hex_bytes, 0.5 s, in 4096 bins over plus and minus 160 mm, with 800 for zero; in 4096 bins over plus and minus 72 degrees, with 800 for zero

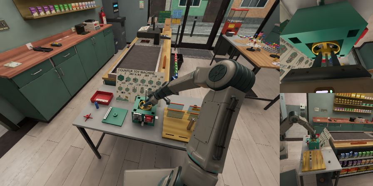R 42 610 573, -60 79 17, -26 0 -96, 28. Base. Head -1 41. Camera 734, 0 66 75, 100 0 0

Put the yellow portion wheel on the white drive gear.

8048067DA800800800A30800800800800800
